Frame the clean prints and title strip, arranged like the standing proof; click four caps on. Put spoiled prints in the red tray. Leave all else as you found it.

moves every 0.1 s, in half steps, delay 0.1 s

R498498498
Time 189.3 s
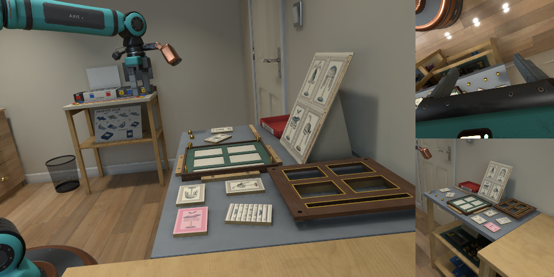C516 R439530513500600500513500599110

R502498498500498500500
R508500499500494500500
R532506498500478500500
R560514499500458500500
R594526497500436500500
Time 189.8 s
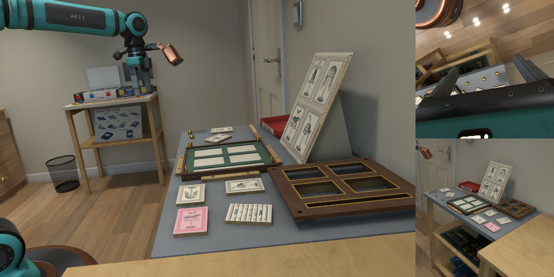C516 R443531513500600500505500600110

R623540498500416500500
R639554498502402500500
R645566497502396498500
R645574497502394498500
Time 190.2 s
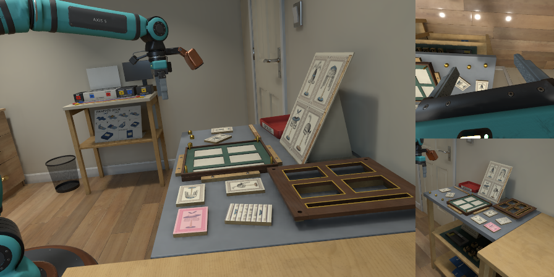C516 R464539513499600500456500590110

R647576497500394498485
R647574497500396498500
R645566497500398500500
R627560497502410500500
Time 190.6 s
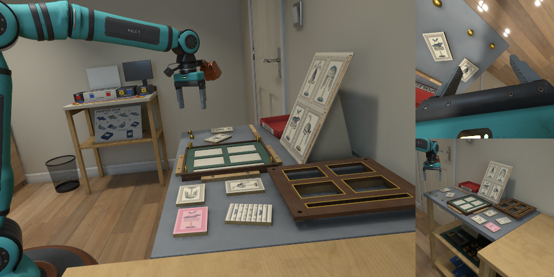C516 R490553513500600500411500545095

R604558496502428500500
R570552498502450498500
R538540498500472498500
R516524500
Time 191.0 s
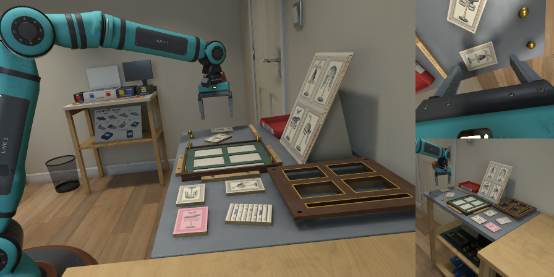C516 R508563513499600500400499505095

hold
R500502498
hold
hold
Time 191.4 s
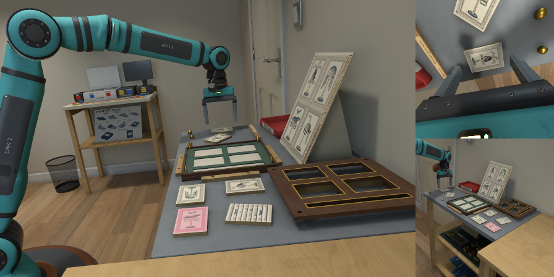C516 R509566513500600500400500502095

hold
hold
hold
R496494498
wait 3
R498498498
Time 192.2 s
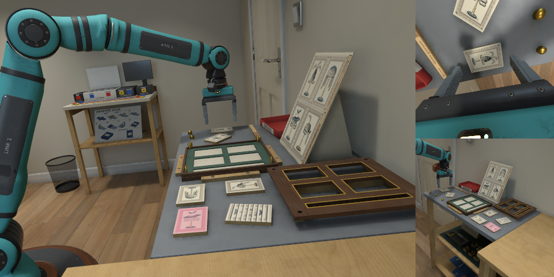C516 R509565513500600500400500502095

R498510498
R500522498
R500532500
R500532500
R498524498
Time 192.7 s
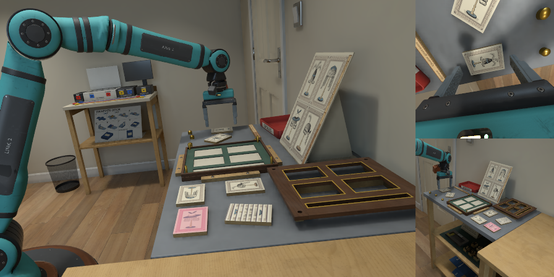C516 R509570513500600500400500502095

R498516498
R498508498
R498504498500500500481
hold
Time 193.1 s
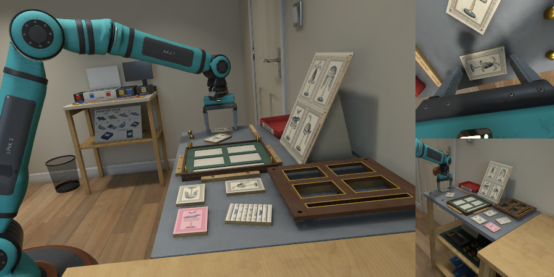C516 R509573513500600500400500502093

hold
hold
R498496498
R498484498500500500494
R498468498500502500500
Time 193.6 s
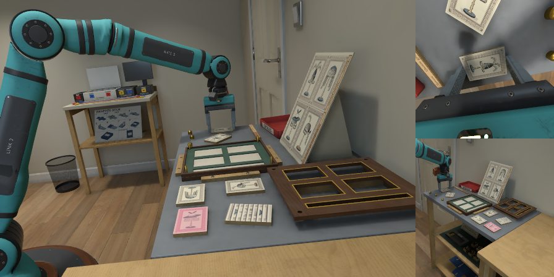C516 R509573513500600500400500502080

R500440496502516500500
R499424492502536500500
R502434482500564500500
R503458471500588500500
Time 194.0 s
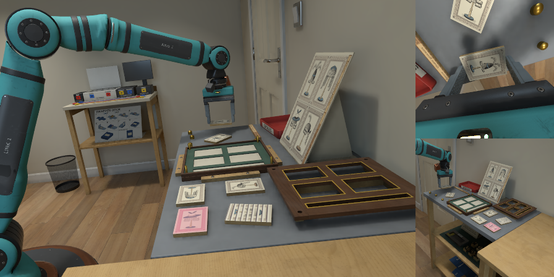C516 R509562511500600501402500521080

R507482455500602500500
R509492439500608500500
R510494418498608498500
R515496404498608498500
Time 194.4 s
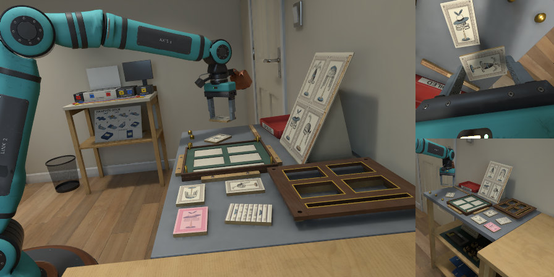C516 R511560502499600501434499576080

R517496389498608498500
R520498379500610500500
R521496371500610500500
R521496369500608500500
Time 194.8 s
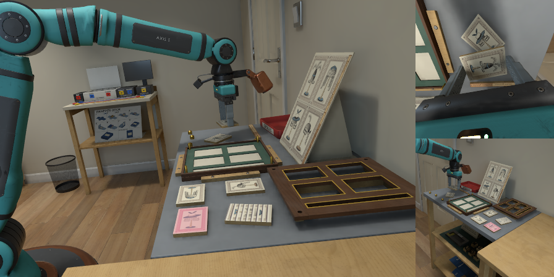C516 R515560482500600501496499600080

R521498373498608500500
R520498381498608500500
R518498393498610500500
R513496406498610500500
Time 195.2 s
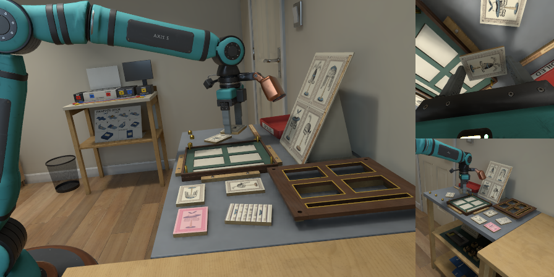C516 R518560461500600501559499581080

R511498424498608500500
R509502441498606500500
R505518459498598500500
R503534471500584500500
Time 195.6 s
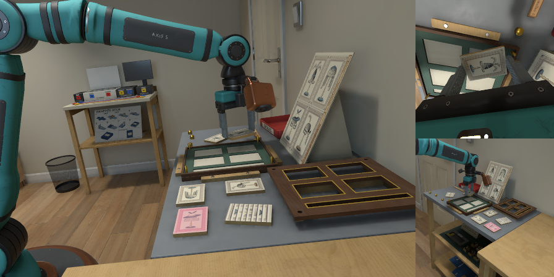C516 R520561449500600500596500529080

R500538486500558500500
R499530492500532500500
R498516496
R498506498500504500500
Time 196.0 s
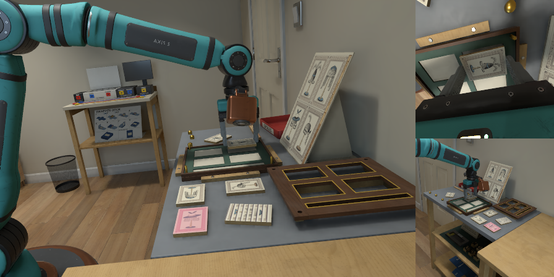C516 R521568447500600500600500503080

hold
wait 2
R500502500
R500506500
R500508500
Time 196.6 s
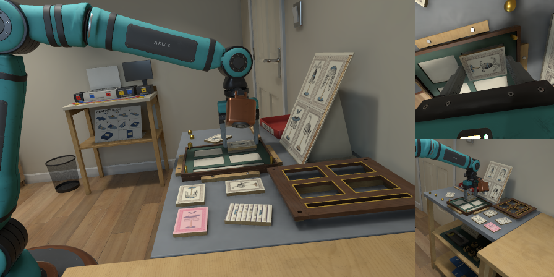C516 R521568448500600500600500502080

R498508500
R498506500
R498504500
hold
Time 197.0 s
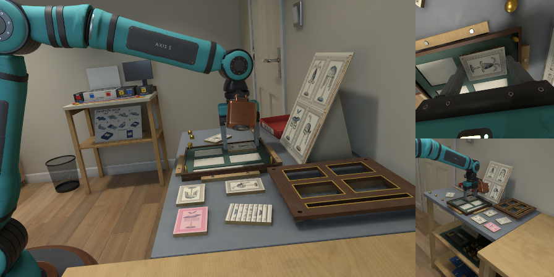C516 R521570448500600500600500502080

hold
R498500498500500500510
R498500498500500500508
hold
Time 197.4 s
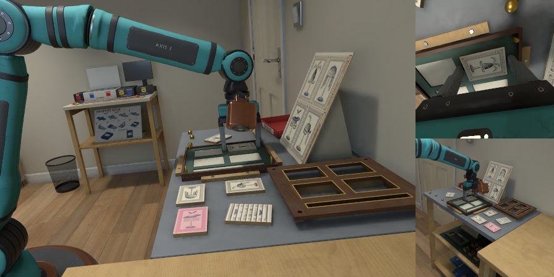C516 R521570448500600500600500502088

hold
R498494498
R498482498
R496464502500498500500
R490446519500490500500
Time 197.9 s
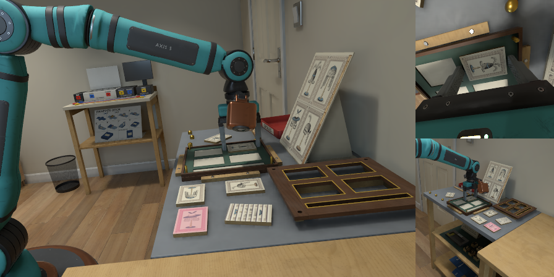C516 R521569448500600500600500502088

R481438543500478500507
R465452579500456500500
R453472610500436500500
R443490634500420500500
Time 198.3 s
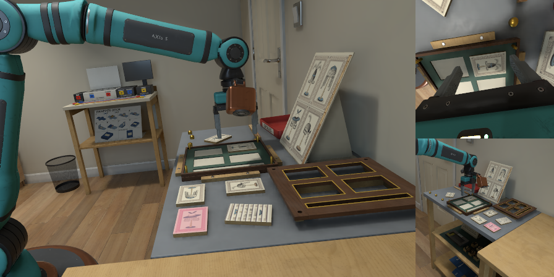C516 R517560457500600500598500519095

R440500640502416500500
R444508625502424500500
R454518602502440500500
R468526566502462500500
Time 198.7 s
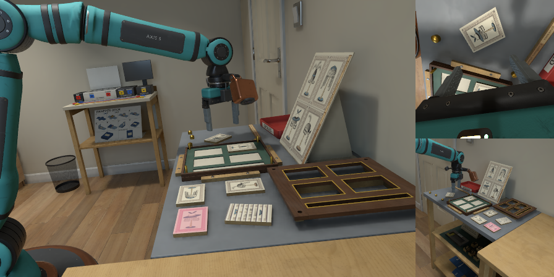C516 R507561480500600499578500562095

R482528536
R491518513502494500500
hold
R498500498
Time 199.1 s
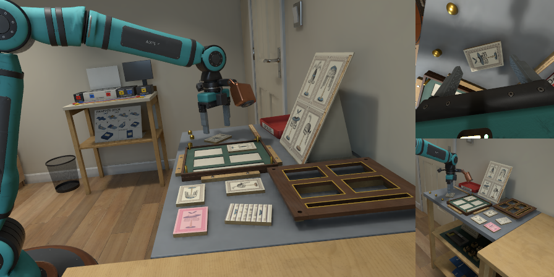C516 R505565487500600500570500572095

R498498498500500500500
hold
R498498498
R500508498
R500520496
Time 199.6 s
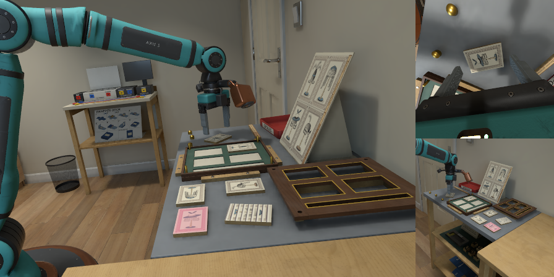C516 R504566487500600500570500572095

R498530498
R498530498
R498524498
R498518498
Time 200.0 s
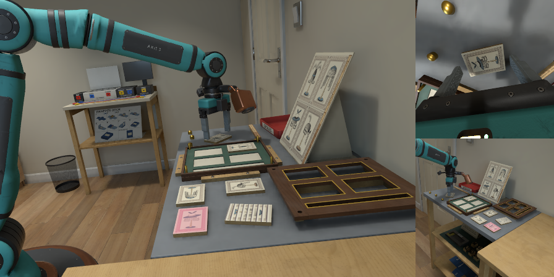C516 R504571487500600500570500572095

R498510498
R498504498500500500481
hold
hold
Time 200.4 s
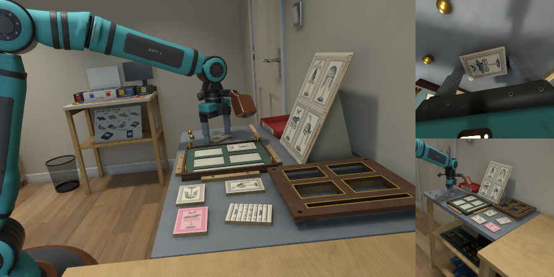C516 R504573487500600500570500572080

hold
R498496498
R498484498500500500494
R498468498500496500500
R498442496500484500500
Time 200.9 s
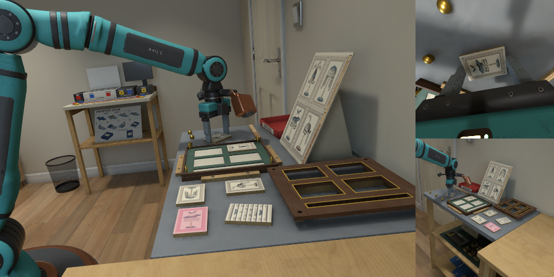C516 R504571487500600500569500572080

R497426490500466500500
R494434481500440500500
R492456469500416500500
R489480455500402500500
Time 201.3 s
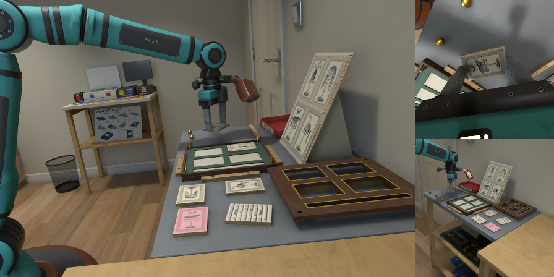C516 R504561484500600500543501590080

R487492441502396500500
R483496423502394500500
R480498412502394500500
R479496406500394498500
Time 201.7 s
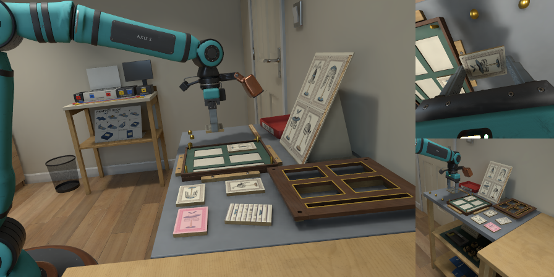C516 R502560472500600500480500598080

R479498404500394498500
R479496408500394500500
R480496416500394500500
R484498429500392500500
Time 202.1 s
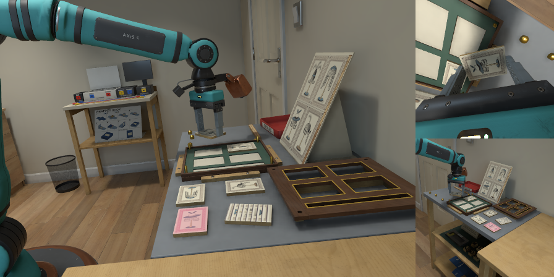C516 R498560456500600500425500566080

R487502441500394500500
R491520457498404500500
R493536471498418500500
R494538485500444500500
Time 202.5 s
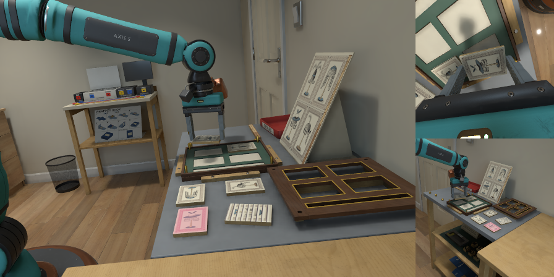C516 R496563448500600500401500512080

R497530492500470500500
R498516496500488500500
hold
hold
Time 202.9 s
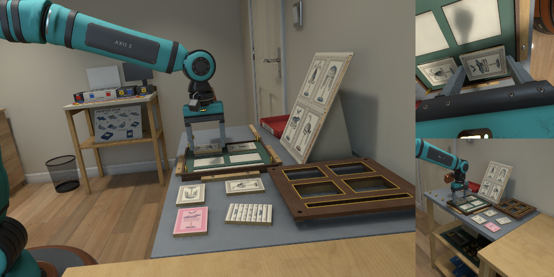C516 R496568447500600500400500498080

hold
R498502500
R498506500500498500500
R498510500
R498508500
